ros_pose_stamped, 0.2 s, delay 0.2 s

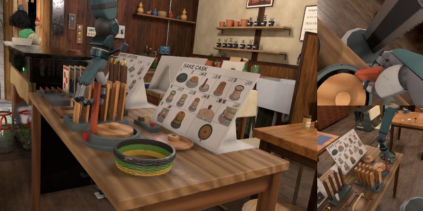R 420 215 134, 40 9 -91, -85 -34 -40, 10, tips 19 50 120, 24 74 99, 4 76 106. Base. Camera 360 -691 323, 26 94 -20, 96 -25 9
pose: {position: {x: 0.4204, y: 0.2155, z: 0.1340}, orientation: {x: -0.806, y: 0.554, z: -0.141, w: 0.153}}
gripper: {position: 0.0099}
thumb: {thumb_x: 0.0189, thumb_y: 0.0500, thumb_z: 0.1197}
index: {index_x: 0.0235, index_y: 0.0737, index_z: 0.0992}
middle: {middle_x: 0.0040, middle_y: 0.0761, middle_z: 0.1055}
base: {forward: 0.0000, left: 0.0000, turn_left: 0.000}

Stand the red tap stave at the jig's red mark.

pose: {position: {x: 0.4201, y: 0.2159, z: 0.1382}, orientation: {x: -0.801, y: 0.561, z: -0.146, w: 0.149}}
gripper: {position: 0.0064}
thumb: {thumb_x: 0.0179, thumb_y: 0.0521, thumb_z: 0.1186}
index: {index_x: 0.0234, index_y: 0.0720, index_z: 0.0992}
middle: {middle_x: 0.0042, middle_y: 0.0742, middle_z: 0.1057}
